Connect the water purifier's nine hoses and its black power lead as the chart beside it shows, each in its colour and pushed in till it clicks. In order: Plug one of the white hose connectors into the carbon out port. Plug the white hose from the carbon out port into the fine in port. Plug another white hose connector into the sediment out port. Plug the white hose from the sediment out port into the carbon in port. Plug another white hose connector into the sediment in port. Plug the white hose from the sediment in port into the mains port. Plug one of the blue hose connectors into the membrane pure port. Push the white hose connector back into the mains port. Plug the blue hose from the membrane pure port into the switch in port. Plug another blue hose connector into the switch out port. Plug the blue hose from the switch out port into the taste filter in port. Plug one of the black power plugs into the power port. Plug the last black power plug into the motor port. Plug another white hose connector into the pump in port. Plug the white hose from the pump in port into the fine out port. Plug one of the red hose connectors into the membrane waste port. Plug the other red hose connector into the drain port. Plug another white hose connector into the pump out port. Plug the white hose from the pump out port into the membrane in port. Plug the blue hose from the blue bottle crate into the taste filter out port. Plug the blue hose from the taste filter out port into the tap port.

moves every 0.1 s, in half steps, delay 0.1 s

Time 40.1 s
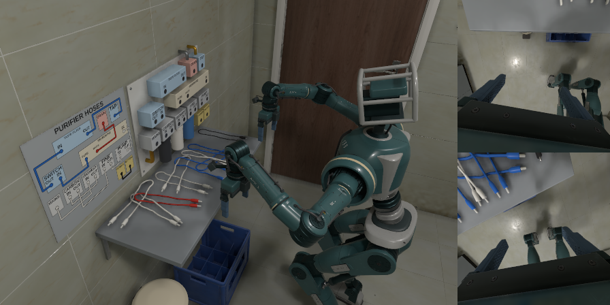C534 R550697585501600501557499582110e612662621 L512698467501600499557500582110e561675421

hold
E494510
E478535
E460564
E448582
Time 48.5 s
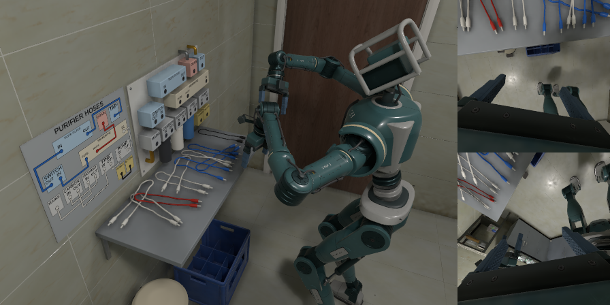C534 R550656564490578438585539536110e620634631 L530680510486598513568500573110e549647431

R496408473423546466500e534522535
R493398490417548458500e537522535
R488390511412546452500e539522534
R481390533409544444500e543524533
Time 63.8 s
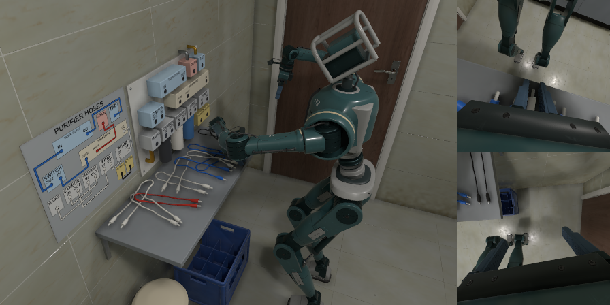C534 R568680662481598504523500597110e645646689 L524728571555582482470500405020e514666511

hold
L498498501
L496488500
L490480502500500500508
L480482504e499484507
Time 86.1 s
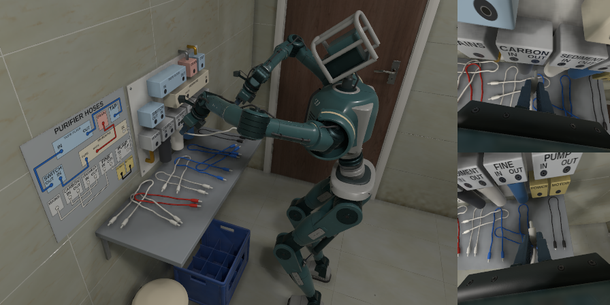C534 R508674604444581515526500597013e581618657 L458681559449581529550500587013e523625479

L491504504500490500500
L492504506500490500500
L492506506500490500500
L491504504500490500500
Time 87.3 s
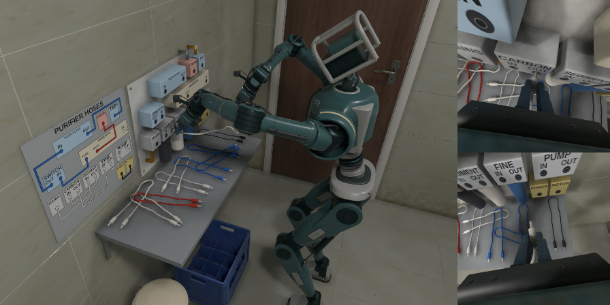C534 R508674604444581515526500597013e581618657 L452682562446581522538500593013e521625487

hold
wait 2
L493502503
L487502505
L482500508
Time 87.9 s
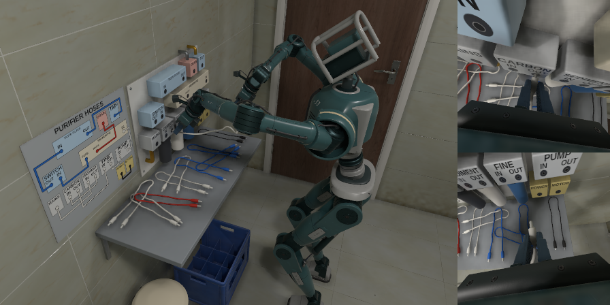C534 R508674604444581515526500597013e581618657 L451682563446581522538500593013e520625488

L477502507
L475502508
L477502507
hold
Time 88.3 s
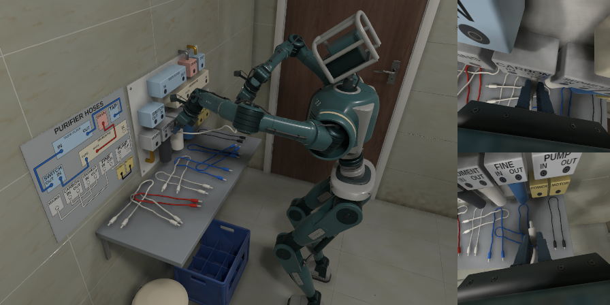C534 R509674604444581515526500597013e581618657 L450682563447582521538500593013e519626490

L477502507
hold
hold
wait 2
L483502507
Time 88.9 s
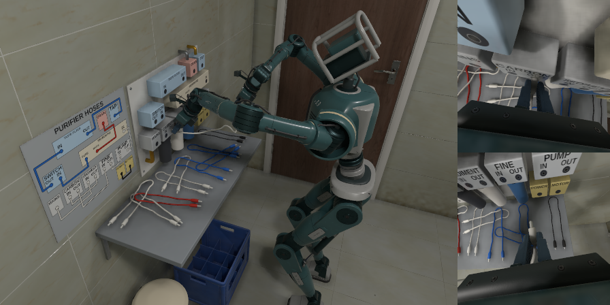C534 R509674604444581515526500597013e581618657 L449682563447582521538500592013e519626490

L487502505e503494501
R496502502 L493502503
L496502502
L502502499
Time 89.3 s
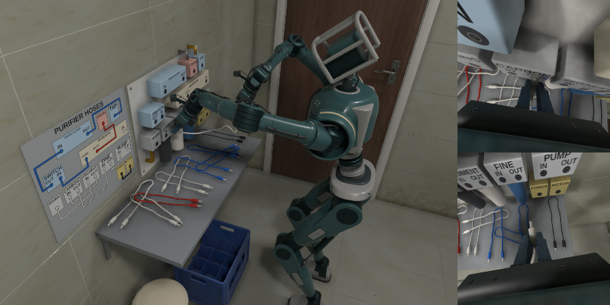C534 R508674604444581515526500597013e581618657 L449682563446581522538500593013e520625490

L506502498
hold
hold
hold
hold
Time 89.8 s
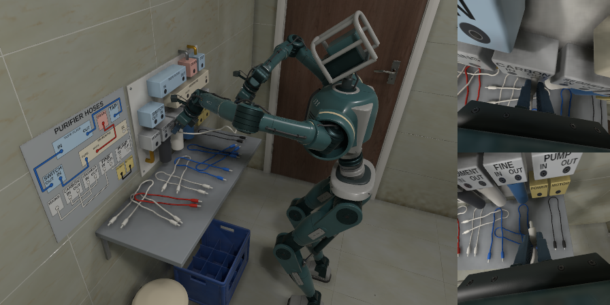C534 R508674605444582515526500597013e581618657 L449682563445580523538500593013e520625489

hold
R484502494 L504500498499500498515
R466504486 L500500500
R446508479 L498500501500500500500
R431510474501498502500 L500498500
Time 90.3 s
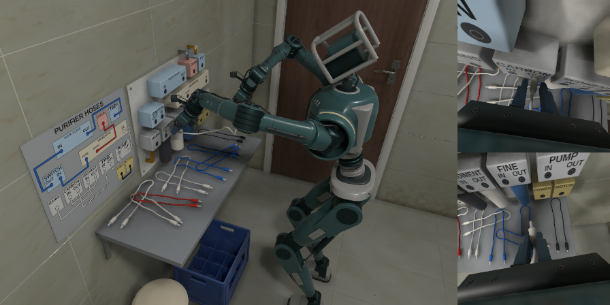C534 R501675602444582515526500597013e576620653 L449682563445581522538500593028e520625489

R419512471 L511486495
R414512471 L524470490499500498500
R417514482e460526445 L535460485498500496500
R426516498e469526457 L542456481498502496500
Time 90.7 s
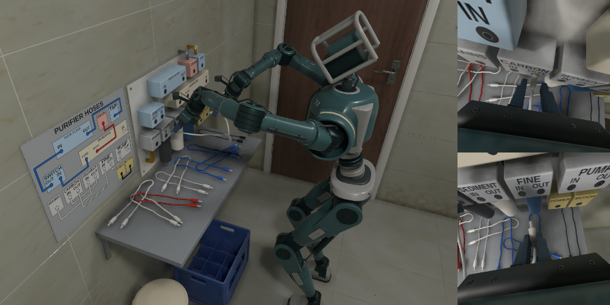C534 R484678597444581515526500597013e567625641 L454677561446581522538500593028e522622485

R443516509e480524474 L553462471497502493500
R462512512e487518484 L563474459495504489500
R478506509 L572492444494504485500
R489502505 L576510434493506483500e531504433
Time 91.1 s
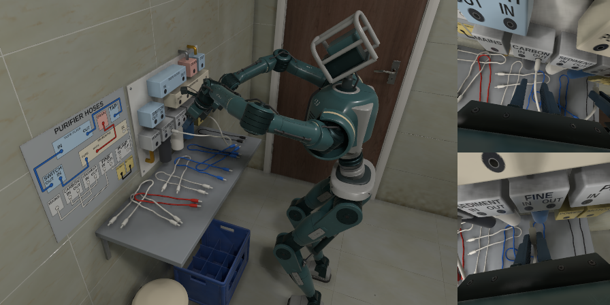C534 R475681599444581515526500597013e564629637 L465671555451585521540500592028e526620478

R494500502 L579520430490506482500e533510432
L580524428490506480500e533518434
R500500500 L580524428490506480500e536524435
L580524428490506482500e539528436
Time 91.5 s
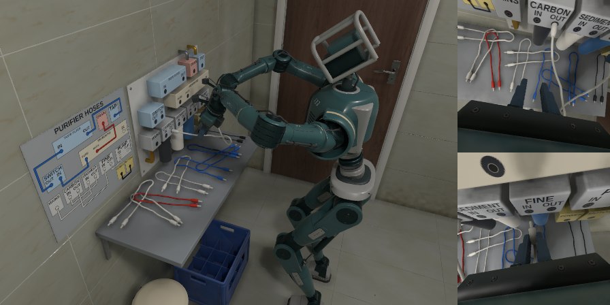C534 R474681599443581515525500597013e564630637 L484675538465592517544500590028e535623460

L582522427490506482500
L580522428490506480500
L575520434490506482500
L565518443491506484500
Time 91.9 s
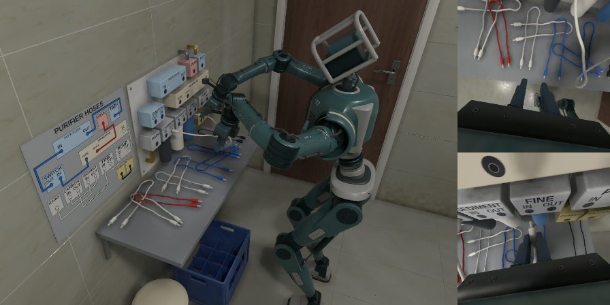C534 R474681599443581515525500597013e564630637 L501680523477596513549500587028e544632447

L552514453493504488500
L537510465494502490500
L520506481
hold
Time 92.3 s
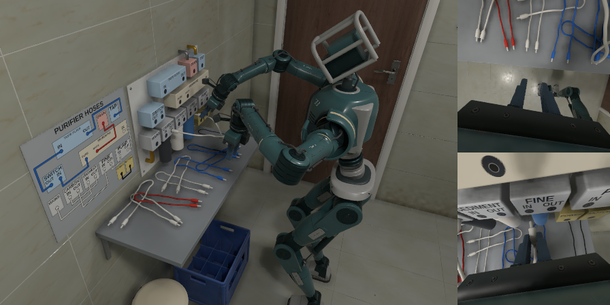C534 R474681599443581515525500597013e564630637 L509682516483598510551500586028e548638442

hold
hold
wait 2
R497500499500504500500
R494500500499508498500
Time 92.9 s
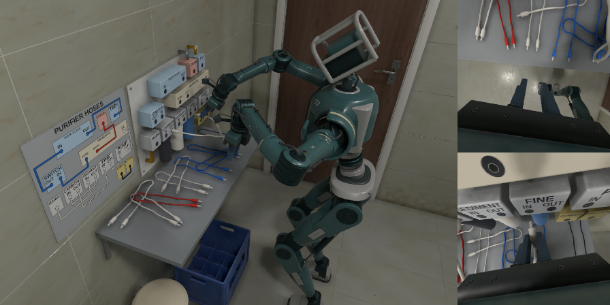C534 R474681599443581516527500596013e563630636 L509682516484598509550500586028e548638442

R491500499499510498500
R491500499500510500500
R491498499501510502500
R491498499500510500500
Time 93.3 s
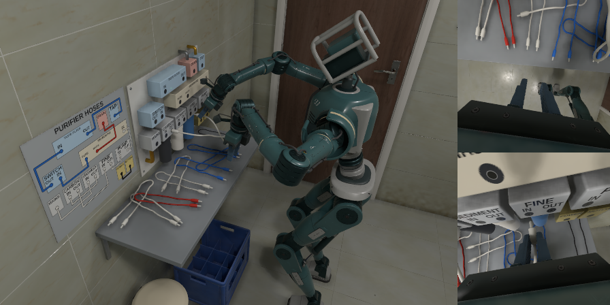C534 R472681599445581520534500594013e562630632 L509682516484598509550500586028e548638442

R490500502500508500500
R486500504500506500500
R487500505
R487500505
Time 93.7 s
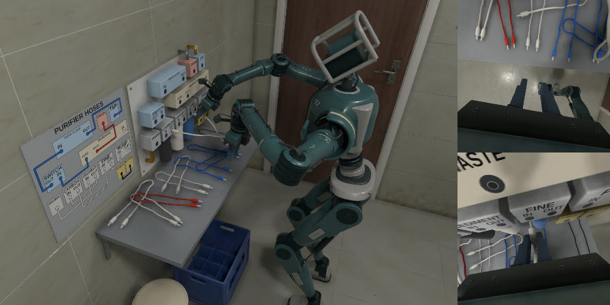C534 R469681600446581522538500592013e561632629 L509682516484598509550500586028e548638442

R489500505
R488500503
hold
hold
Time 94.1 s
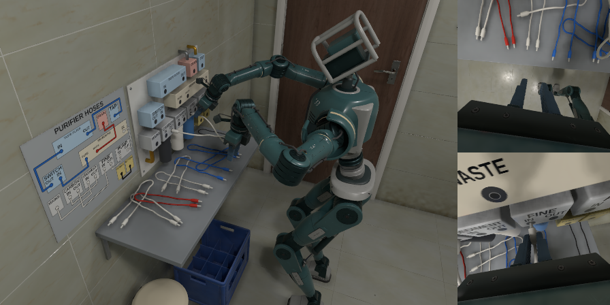C534 R467681600446581522538500592013e560633627 L509682516483598509550500586028e548638442

hold
R492500506
R486500508
R483500507
R482500508
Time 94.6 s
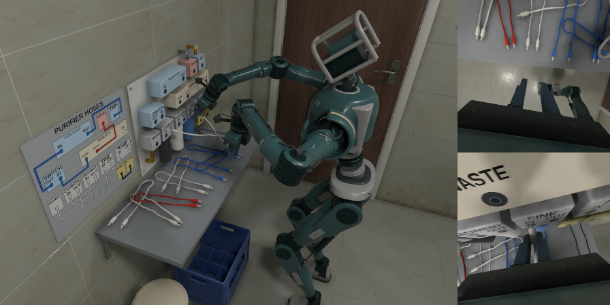C534 R466681601447582522538500593013e560634627 L510682516483598509550500586028e548638442

R478500509
R476500510
hold
hold
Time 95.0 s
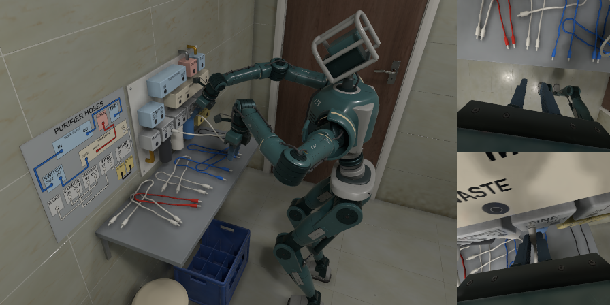C534 R465681601448582522538499592013e559635624 L510681516483598509550500586028e548638442

hold
R486500508
R489500505
R493500503
R496500502
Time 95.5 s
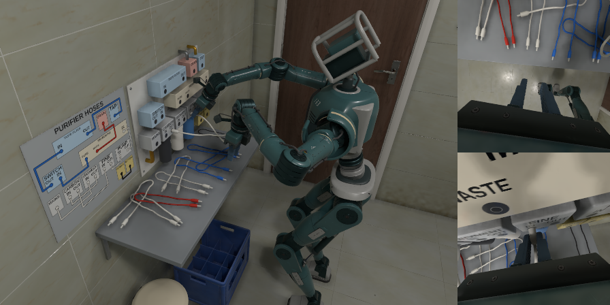C534 R465681601447582522538499592013e559635625 L510682516483598509550500586028e548638442

R500500500
R504500498
hold
hold
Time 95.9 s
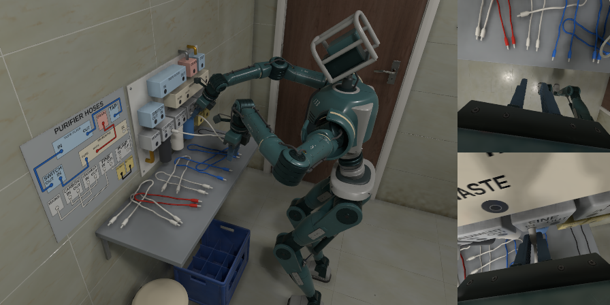C534 R465681601446581522538500592013e559634627 L509682516484598509550500586028e548638442

R502500499500500500515
R500500500
hold
R500498500
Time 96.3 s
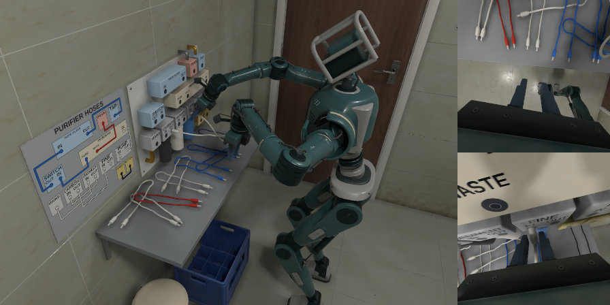C534 R465681601446581522538500592028e559634626 L509682516484598509550500586028e548638442

R511486495499500498500
R524472490e511470511
R533460486498498496500
R542454487
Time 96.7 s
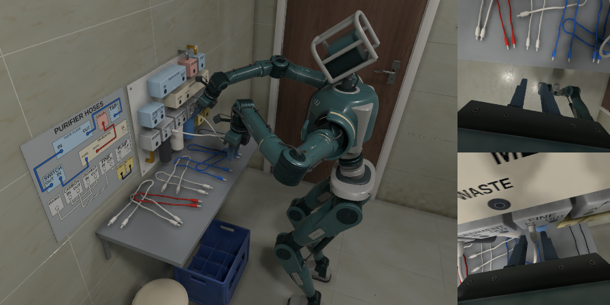C534 R468677600447582522538500593028e561629628 L509682516484598509550500586028e548638442

R556458500498498494500
R570468517497498493500
R579488539496498491500
R585504554495496489500e548480584
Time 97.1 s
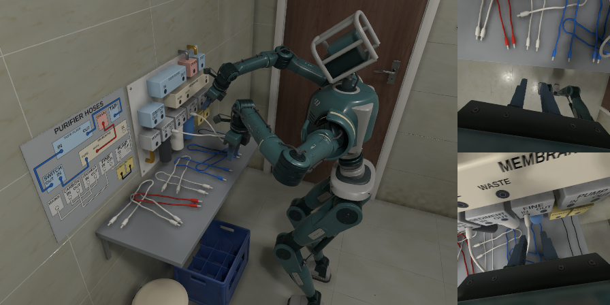C534 R479669600449584520536500593028e565624636 L509682516484598509550500586028e548638442

R588512561496496486500
R588512561496496486500
R588512561495496489500
R588512561495496489500
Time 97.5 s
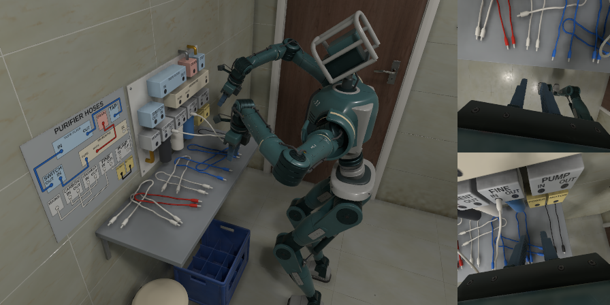C534 R497671612455588516533500594028e576621654 L509682516484598509550500586028e548638442

R589512563495498487500e570502569
R589512563496498486500
R590512560497496488500
R590512560497496488500
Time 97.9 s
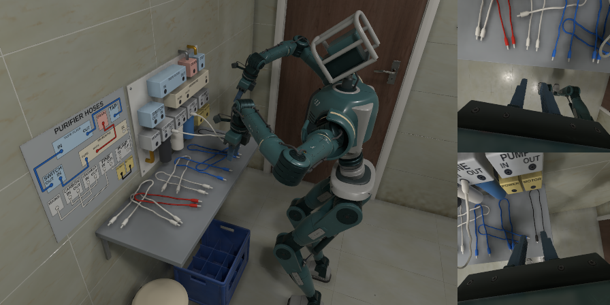C534 R518673627462592512531500595028e596623673 L509682516484598509550500586028e548638442

R588512561495496487500
R588512561496496486500
R588512561497496488500e589522537
R588510561497496488500
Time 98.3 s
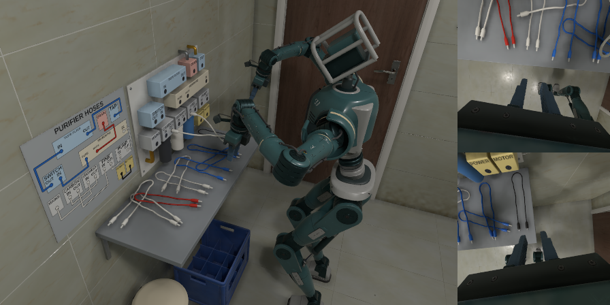C534 R537676640469595509527500596028e614628683 L509682516484598509550500586028e548638442

R590510560495496487500
R587510559496496486500
R579510556497496488500
R570510549498498490500
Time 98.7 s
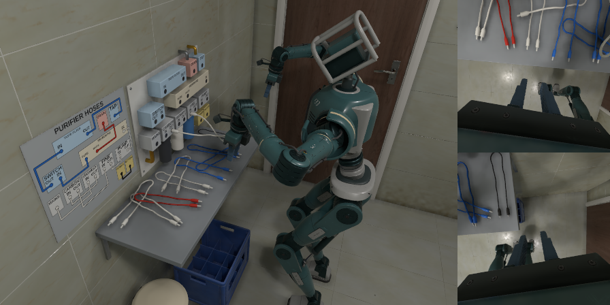C534 R556678653477597506524500597028e634636688 L509682516484598509550500586028e548638442

R557508539499498492500
R543504530500498494500
R522502517
R506502504499500498500
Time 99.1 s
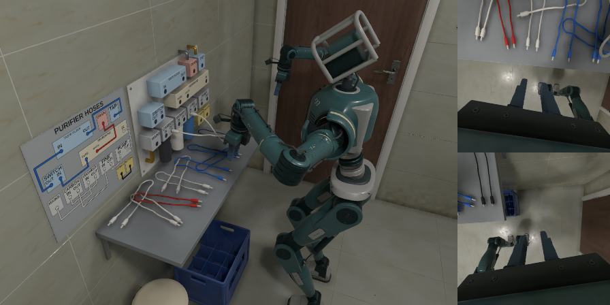C534 R567679660481598504523500597028e643642688 L509682516484598509550500586028e548638442

R500500500
R500500500
hold
B500502500
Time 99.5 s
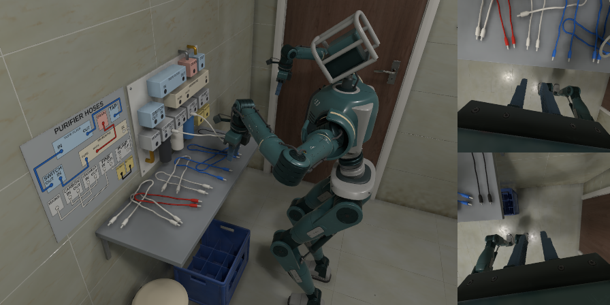C534 R567679660482598504523500597028e643642688 L509682516484598509550500586028e548638442

B501505500
B502509500
B502513500
B503517501
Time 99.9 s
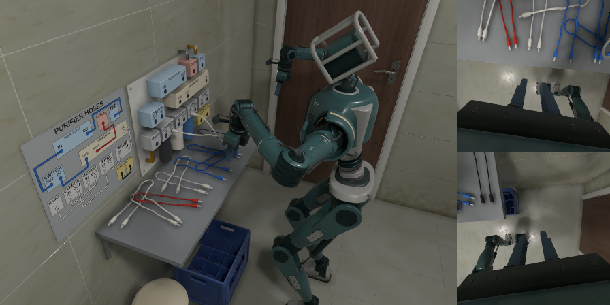C534 R565679658482598504523500597028e642642685 L507682513484598509550500586028e546638440

B504520501
B504523500
B505526500
B506529501
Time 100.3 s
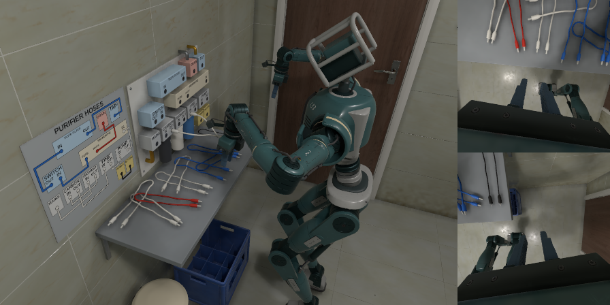C534 R560679649482598504523500597028e636642677 L502682504483598509550500586028e541638431

B506532501
B506534501
B506535501
B507536501
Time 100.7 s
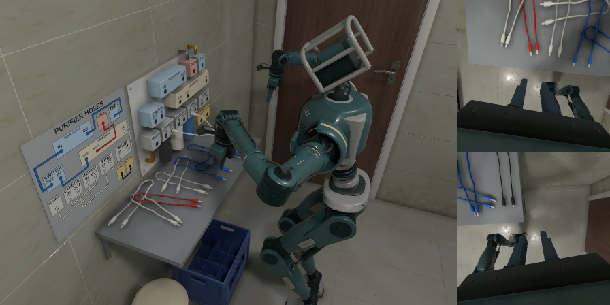C534 R551679637482598504523500597028e628642665 L495682492483598509550500587028e534638419

B507538501
B508539501
B508539501
B508539501
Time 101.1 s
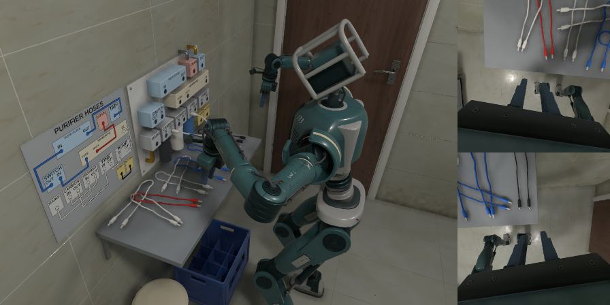C534 R542679622482598504522500597028e618642651 L485682477483598509550500587028e525638404

B507538501
B507538500
B507537500
B507536501
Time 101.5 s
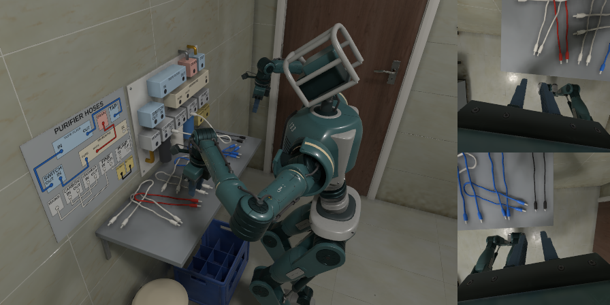C534 R534679610482598504522500598028e611642640 L478682465483598509550500587028e518638393

B506533501
B506531501
B505529501
B505527501
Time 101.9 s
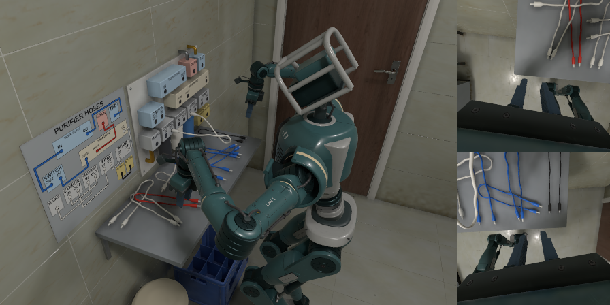C534 R525679596482598504522500598028e601642625 L469682451483598509549500587028e509638378

B504524500
B504520500
B503516500
B503513501
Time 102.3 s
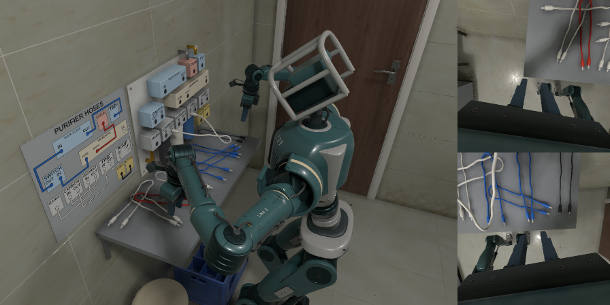C534 R520679588482598504522500598028e596642617 L465682443483598509549500587028e504638370

B502510501
B501506500
hold
hold
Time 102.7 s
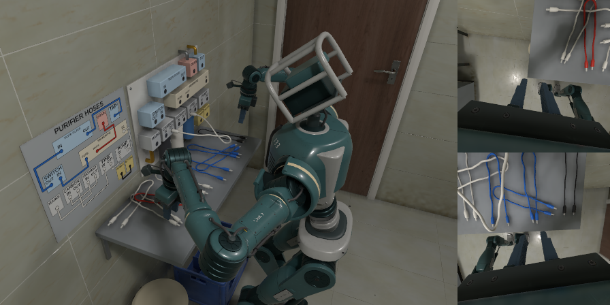C534 R518679586482598504522500598028e595642615 L463682440483598509549500587028e503638368

hold
hold
R499498498
R498494494500494500500
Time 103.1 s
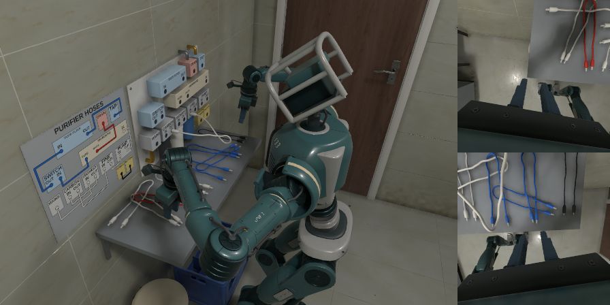C534 R519679586482598504522500598028e595642615 L463682440483598509549500587028e503638368

R495490487501486502500
R492484480499476503500
R490478474500470504500
R486474471500466504500
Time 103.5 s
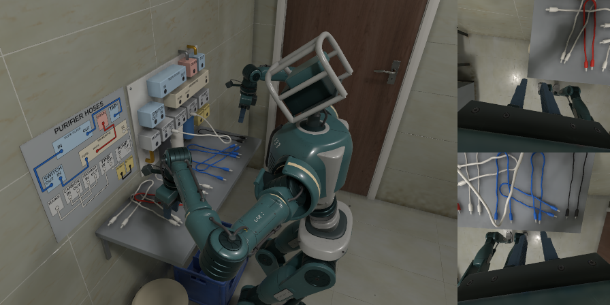C534 R517676582479598501506500600028e593640615 L463682440483598509549500587028e503638368

R485472467500464504500
R484472465500462504500
R486470465498462505500
R486470465497462503500
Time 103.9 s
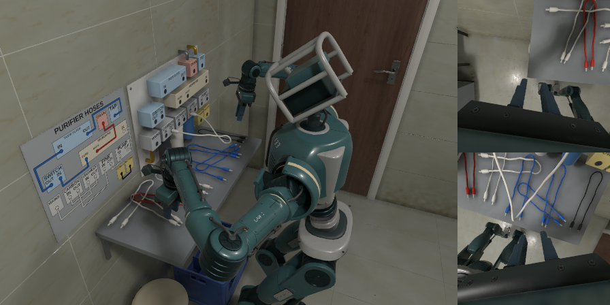C534 R514670575477597496482500598028e590638615 L463682440483598509549500587028e503638368

R486472465497462503500
R486472465498460505500e481480495
R486472465498462505500
R488470464497462503500
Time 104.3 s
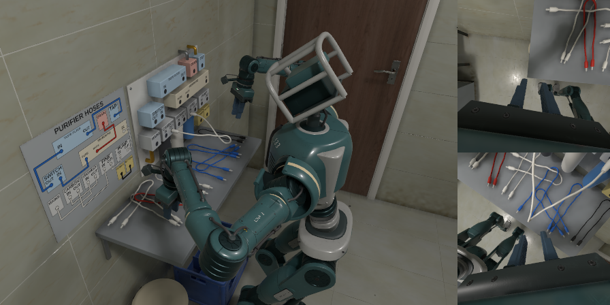C534 R511664568476596488454500589028e585634614 L463682440483598509549500587028e503638368

R488472464495462504500
R487476467495462504500
R487480467495462504500
R486484465494462502500
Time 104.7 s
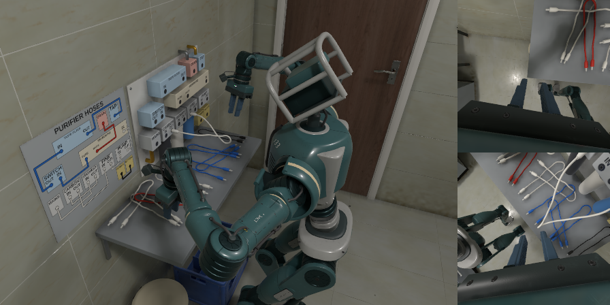C534 R509658560478595479431500573028e579631613 L463682440483598509549500587028e503638368

R484488465494462502500
R482494466497460503500
R483498468495462504500e468492491
R483502468494462502500e468492491
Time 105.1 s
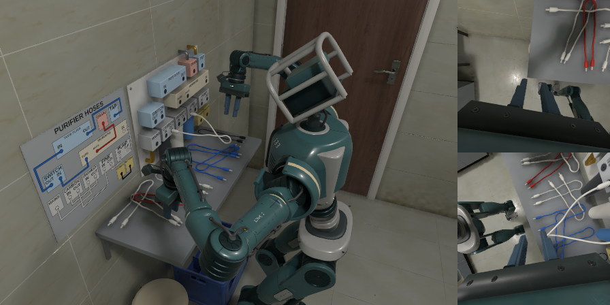C534 R505656552484594469412500547028e570629611 L463682440483598509549500587028e503638368

R483506468494462502500
R481514469494462500500
R481518469494462500500
R479522470494462500500
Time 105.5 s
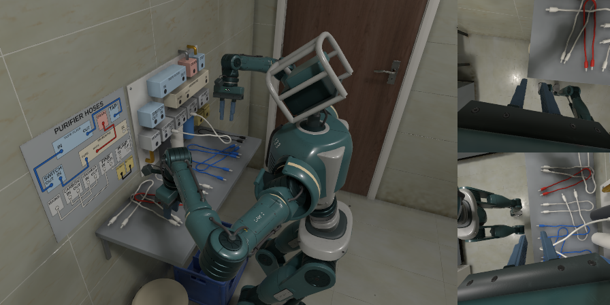C534 R501659545493592463402501520028e562630609 L463682440483598509549500587028e503638368

R480526471494462502500
R478532472494462500500
R478538472496462500500
R478542472496462500500e454516482
